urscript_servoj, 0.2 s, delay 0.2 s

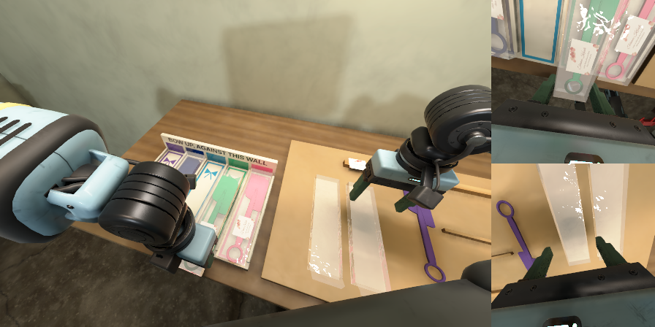R joints 148 75 -113 134 -84 87 83, 374 -324 88, 0 0 -100, 43 90 0, 83. L joints 142 25 -111 134 94 -69 79, 330 80 51, 0 0 -100, -44 -90 0, 62. Torso joints 321. Base. Head -8 49. Camera 218 -11 438, 65 -9 -75, -14 -99 0
servoj([2.5821, 1.3139, -1.9686, 2.3394, -1.4695, 1.5153, 1.4451]) # right
rq_move(63) # right
servoj([2.4731, 0.4310, -1.9302, 2.3413, 1.6458, -1.2084, 1.3821]) # left
rq_move(112) # left
set_torso([0.321])
set_base([0.000, 0.000, 0.0000])
set_head([-0.1412, 0.8542])

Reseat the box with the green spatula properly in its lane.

servoj([2.4451, 0.4249, -1.9541, 2.3376, 1.5990, -1.1968, 1.3937]) # left
rq_move(118) # left
set_base([0.000, 0.000, -0.0001])
